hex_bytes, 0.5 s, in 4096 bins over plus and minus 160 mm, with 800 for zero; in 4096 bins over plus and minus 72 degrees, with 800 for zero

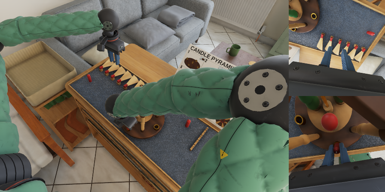R -63 735 400, 13 98 16, 76 0 -65, 16. L -136 579 668, 0 100 0, -81 0 59, 27. Camera 1566, 1 79 61, 100 -2 0

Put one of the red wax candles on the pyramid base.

7FB7FE81D800800800B9F800800800800800800C1D
